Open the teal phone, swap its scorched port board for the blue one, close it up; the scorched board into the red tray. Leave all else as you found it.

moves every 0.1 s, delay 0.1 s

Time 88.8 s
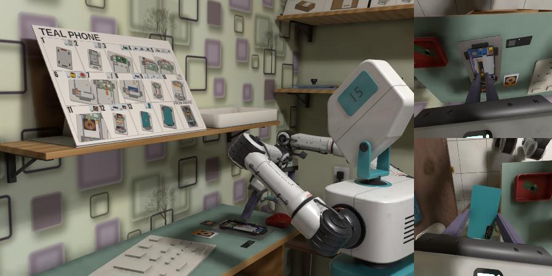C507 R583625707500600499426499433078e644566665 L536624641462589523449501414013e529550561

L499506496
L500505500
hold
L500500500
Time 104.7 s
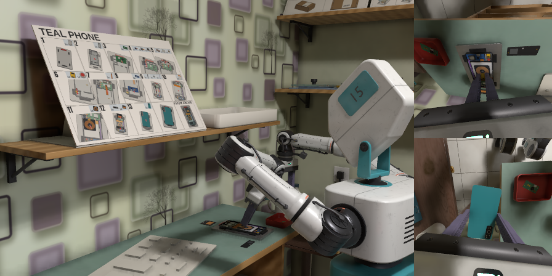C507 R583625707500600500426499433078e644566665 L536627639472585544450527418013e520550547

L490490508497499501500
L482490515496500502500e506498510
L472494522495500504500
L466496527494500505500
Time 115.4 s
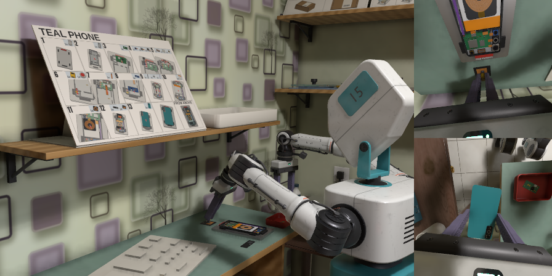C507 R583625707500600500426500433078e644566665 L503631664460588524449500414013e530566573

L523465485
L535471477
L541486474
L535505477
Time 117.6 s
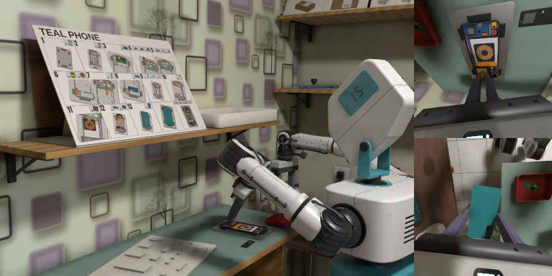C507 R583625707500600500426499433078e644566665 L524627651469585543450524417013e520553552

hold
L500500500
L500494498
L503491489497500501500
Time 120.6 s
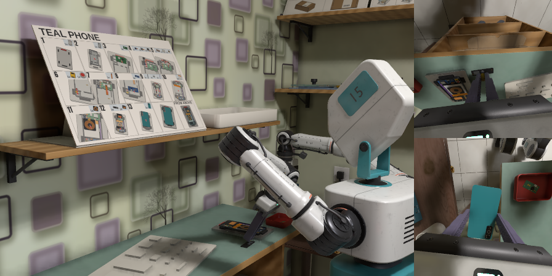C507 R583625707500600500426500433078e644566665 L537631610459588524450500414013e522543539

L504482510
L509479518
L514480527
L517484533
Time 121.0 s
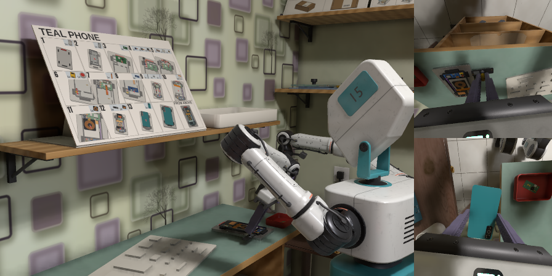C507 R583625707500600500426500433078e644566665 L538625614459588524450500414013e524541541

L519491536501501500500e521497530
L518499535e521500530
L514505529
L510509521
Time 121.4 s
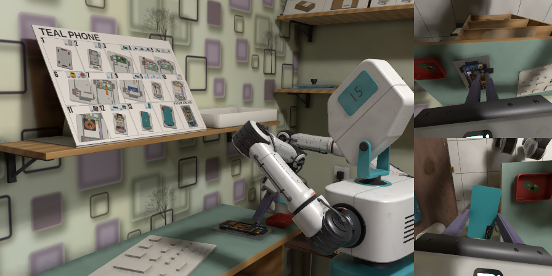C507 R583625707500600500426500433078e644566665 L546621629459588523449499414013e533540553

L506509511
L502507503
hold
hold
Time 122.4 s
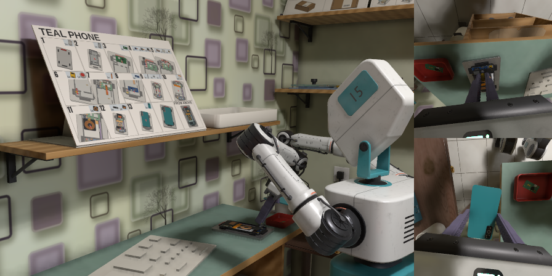C507 R583625707500600500426500433078e644566665 L549625634459588524449500414013e535542559

L500510499501500499500
L500509499506500496500
L499508498511500492500
L498508498513501489500
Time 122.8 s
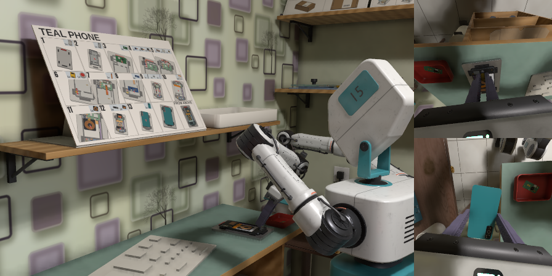C507 R583625707500600500426499433078e644566665 L549627634459587529449504414013e534543558

L498508497513501489500
L499508498508500493500
hold
hold
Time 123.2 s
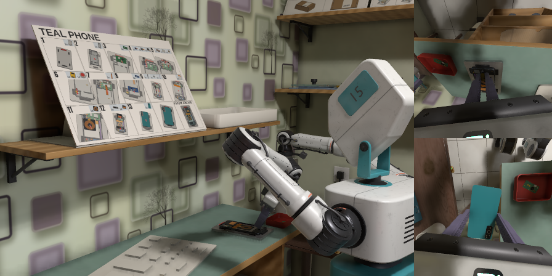C507 R583625707500600500426500433078e644566665 L548627633470583546450527418013e525544547

L500500499
L498494498
L488491493498500500500
R499499498 L477492487498500501500e491498478
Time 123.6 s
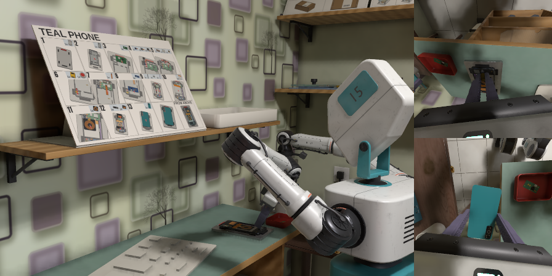C507 R583626707500600499426500433078e644566665 L548626633471585545450526417013e524544547

R492500489500499500500 L466495479498500501500
R483501479500497500500 L459495474497500502500
R475501468500496500500 L456496472497500502500
R471501462500495500500 L456497472497499502500e484509461
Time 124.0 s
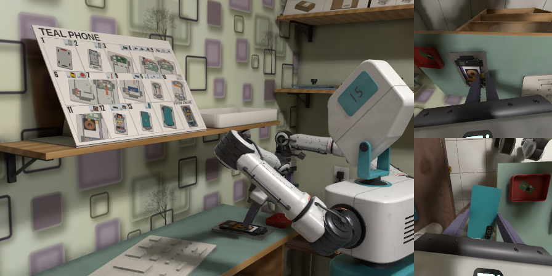C507 R580625703500600500427500431078e644566664 L535623624469585542450523417013e518545534

R469501459500494500500 L455498471496499502500e488510462
R468501458500494500500 L455497472496500502500e489513463
R468501458499495500500 L456498472497500502500e490515464
R468501458499495500500 L456499472497499503500e492516466
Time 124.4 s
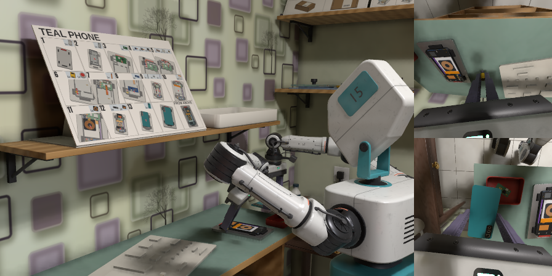C507 R567626685500600500433500426078e637564661 L515622612468587538449518416013e512551516

R469502459499494500500 L456499472497499503500
R469502459500494500500 L456499472496500502500e492525471
R468501459500495501500 L456500472496500502500
R468501458500494501500 L455501472497499502500
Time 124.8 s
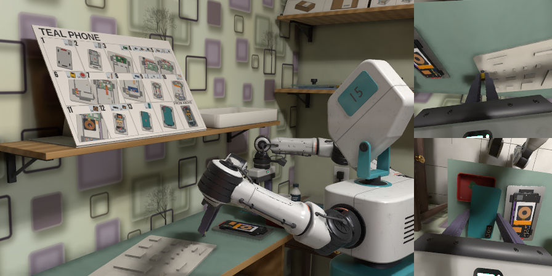C507 R553626667501600500439500420078e626563654 L496621599465587534449513415013e509560502

R469501459499494500500 L455501473497499503500
R470501460500495500500 L456502472497500503500e498523482
R475501467500496500500 L456502472497500502500e499521483
R482501477500497500500 L456502471497500502500e501516485
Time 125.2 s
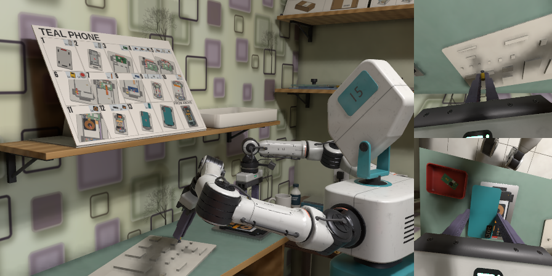C507 R540627649501600499446500416078e614565644 L477622587462588530448507415013e508570492

R491503489 L456503472497500502500e502511488
R497506497500499501500 L457504473497499503500
L465503479497499502500
R500501500 L476503485498500502500
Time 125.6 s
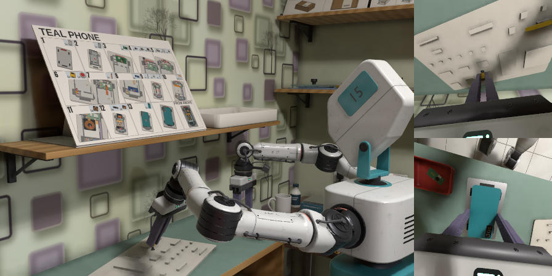C507 R535628642500600500449500414078e609567639 L458623574461588526448502414013e508576486

L487504492
L496506497
hold
hold
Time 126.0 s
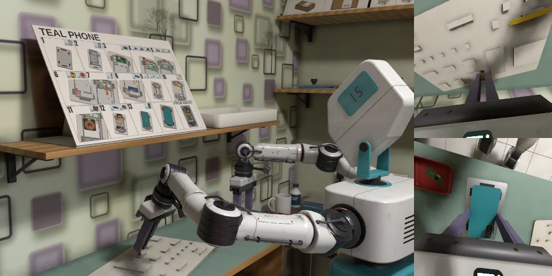C507 R535629642500600500449500414078e610567639 L451625570459588525448500414013e508577485

L500500501
hold
hold
hold
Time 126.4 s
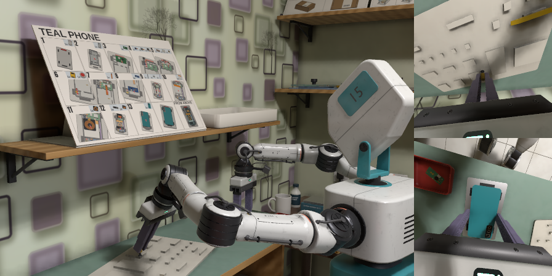C507 R535629642500600500449500414078e610567639 L451626570459588525448500414013e508577485

R500506501 L500503499
R499511501501501501500 L500506499
R499509500 L501507500500500501500
R500503499 L501506500
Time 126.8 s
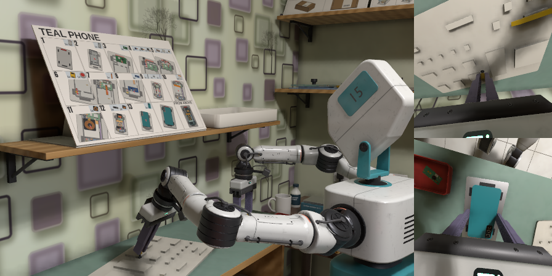C507 R535631642500600500448500414078e610567640 L451627570459588525448500414013e508578485

R499503500 L500506500
R499504500 L499505500
R499508500e501500501
R499512500e501501501
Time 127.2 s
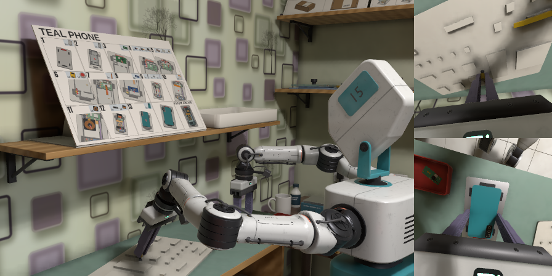C507 R535632642499600501448500414078e610567640 L452629570458587525448500414013e508579484

R499513500 L500501500
hold
R499512500
hold
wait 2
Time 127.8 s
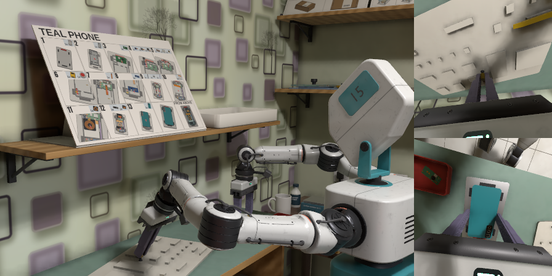C507 R535632642499600501448500414078e611567640 L452629570458587525448500414013e508579484

L498502501
L497502502
hold
L499501501
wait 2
R499505500
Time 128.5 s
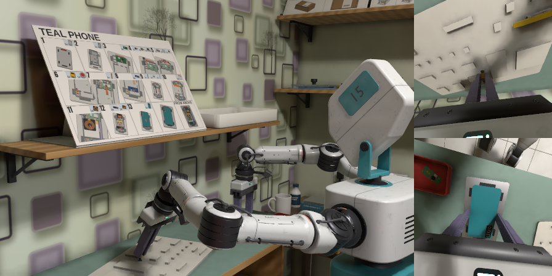C507 R535632642499600501448500414078e611567640 L451629570458587525448500414013e508579484

R499500500
R499498500
hold
hold
R499489500
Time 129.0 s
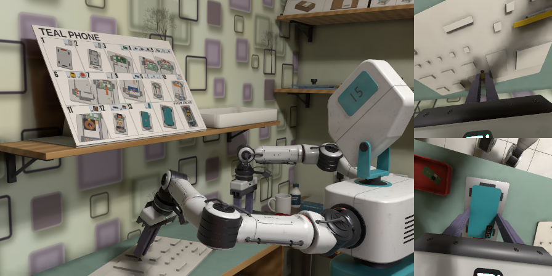C507 R535632642499600501448500414078e611567640 L451630570458588525448499414013e508579484

R499482500
R499484500
R499493500
hold
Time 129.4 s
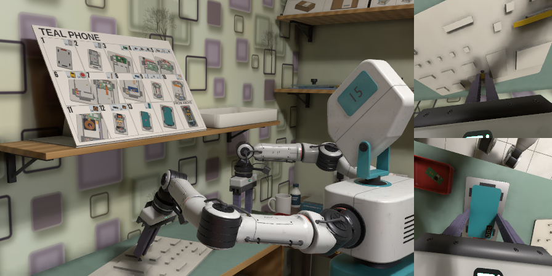C507 R535629642500600500448500414078e610566639 L451630570459588524448499414013e508579484

hold
hold
hold
hold
R499499500
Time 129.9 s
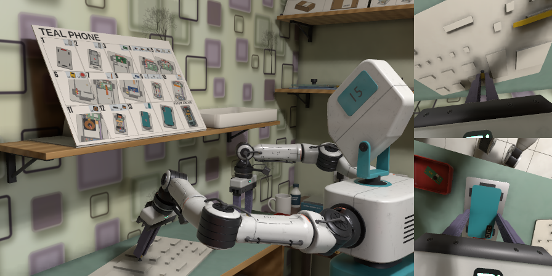C507 R534630642499600500448500414078e610566639 L451630570459588524448499414013e508579484

R498502499500500501500
R499501497
R501497497
R501496498
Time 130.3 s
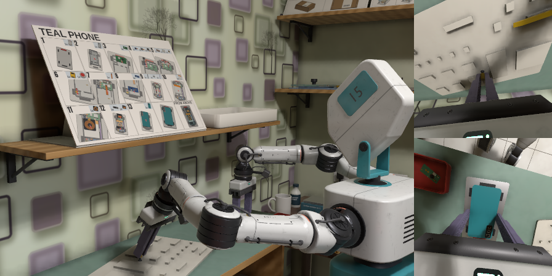C507 R534632642499600500448500414078e610567640 L451630570459588524448499414013e508579484

R500497500
R500502501
R500508500
R500509500
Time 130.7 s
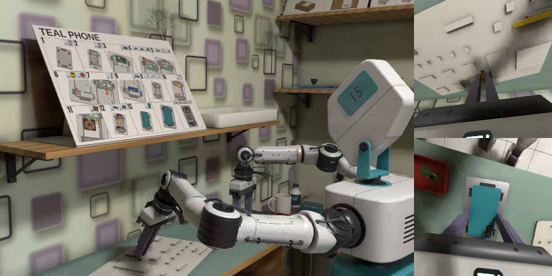C507 R534632642499600501449500414078e610567640 L451630570458588525448499414013e508579484

hold
hold
R500502500
R500495500
R500494500
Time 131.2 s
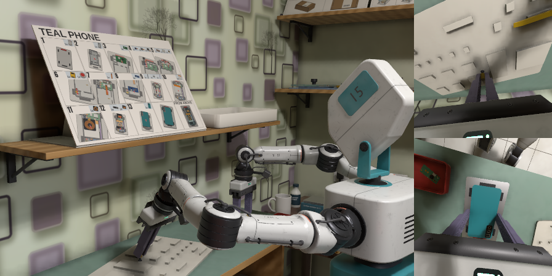C507 R534632642499600501449500414078e610567640 L451630570458588525448499414013e508579484

R500493500
hold
hold
R500485499
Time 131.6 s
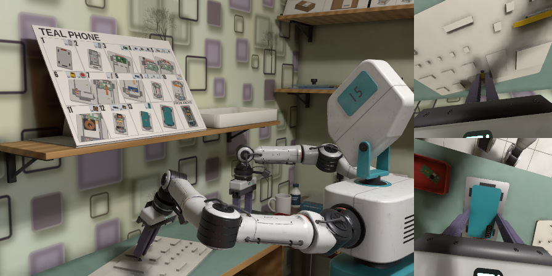C507 R534632642499600500448499414078e610567640 L451630570459588524448499414013e508579484

R500479500
hold
R501505500
hold
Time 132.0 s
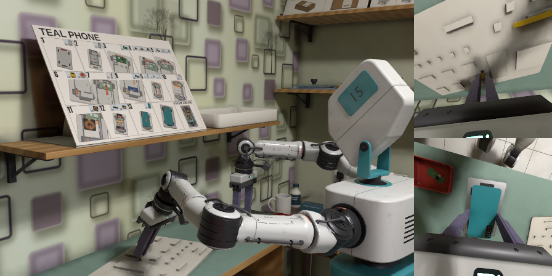C507 R534626642498600500448499414078e610565638 L451630570458588525448499414013e508579484

hold
hold
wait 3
R499509500
R499516500501500500500
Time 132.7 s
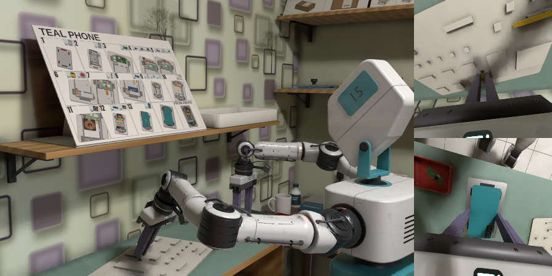C507 R534627642499600500448499414078e610565639 L451630570458588525448499414013e508579484

R500513500
R500504499
R500501499
R499503500
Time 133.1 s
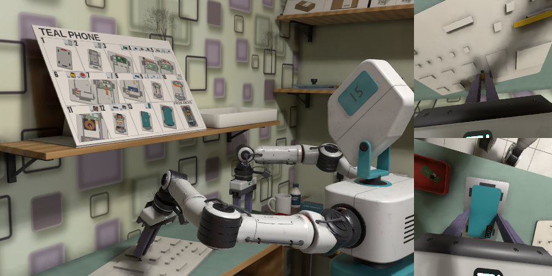C507 R534631642498600501448500414078e610567640 L451630570458588525448499414013e508579484

R499509500
R499515500
R499516500
hold
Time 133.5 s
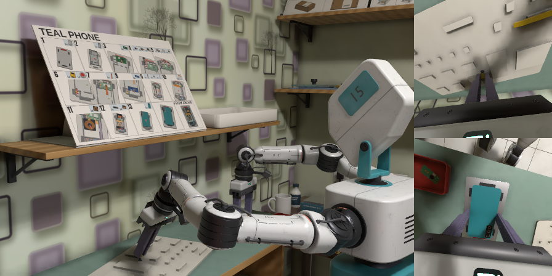C507 R534632642498600501448500414078e610567640 L451630570458587525448500414013e508579484

hold
R499506500
R500499500
R499497500
hold
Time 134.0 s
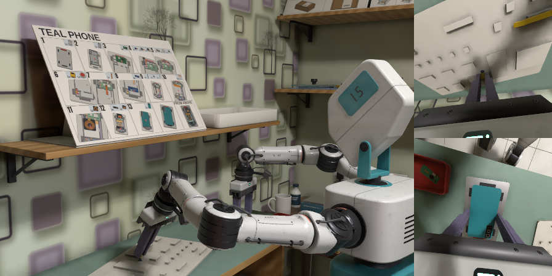C507 R534632642498600502448500414078e610567640 L451630570458587525448499414013e508579484

hold
R499498500
R499499500500500500527 L499501500501500500524
hold
hold
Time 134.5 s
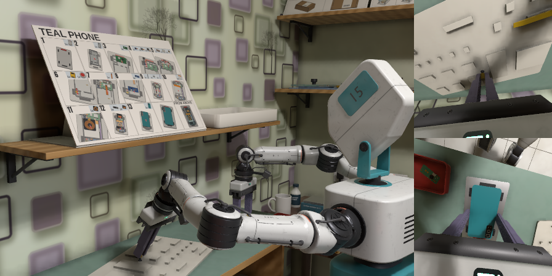C507 R534632642498600501448500414078e610567640 L451630570458587525448500414013e508579484

hold
hold
hold
R501498500 L501497500
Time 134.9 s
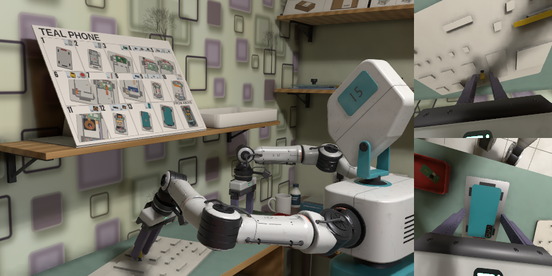C507 R534632642498600501448500414105e610567640 L451630570458587525448500414037e508579484

R501486500 L501483501
R503474498 L502468500
R515473488e516477504 L508462494
R529480477e529472514 L514466489
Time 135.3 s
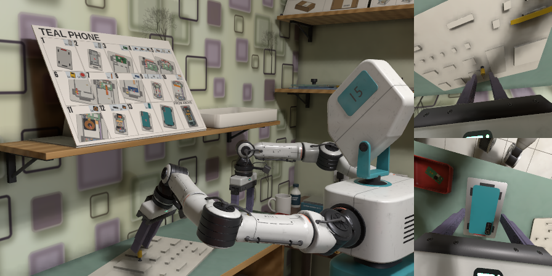C507 R534626641498600501448500414105e610565639 L452623570458587525448500414037e508577485

R535487474e532476517 L516475487
R531493476499500500500e527482513 L513485489
R519498486 L507494494
R507500495
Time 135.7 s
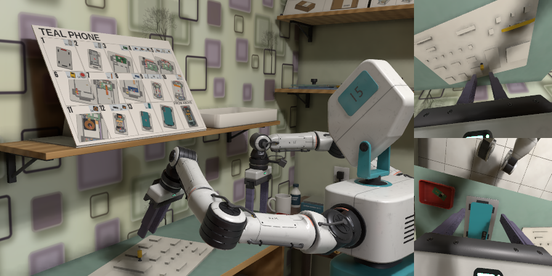C507 R547619632498600502448500414105e623554645 L458611565458587526448500414037e510577481

hold
hold
hold
hold
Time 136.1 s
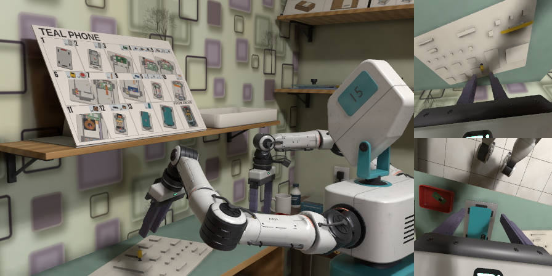C507 R549619630498600501448500414105e624553645 L458611565458587525448500414037e510577481

L501500500
hold
L501499499
hold
L500500500
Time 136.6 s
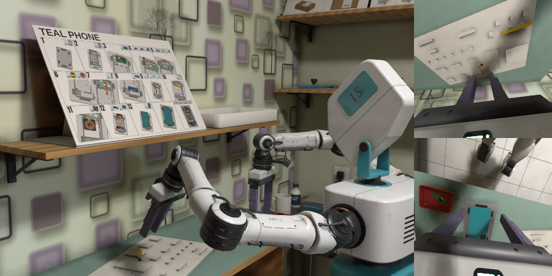C507 R549619630498600501448500414105e624553645 L459611564458587525448500414037e510577481

hold
hold
hold
hold
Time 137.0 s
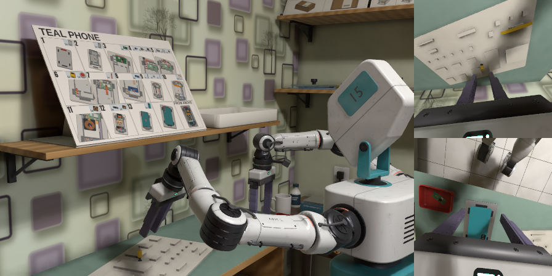C507 R549619630498600501448500414105e624553645 L459611565458587525448500414037e510578481

hold
hold
hold
hold
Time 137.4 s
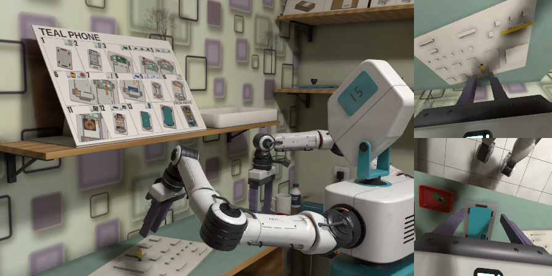C507 R549619630498600501448500414105e624553645 L459611565458587525448500414037e510578481

done
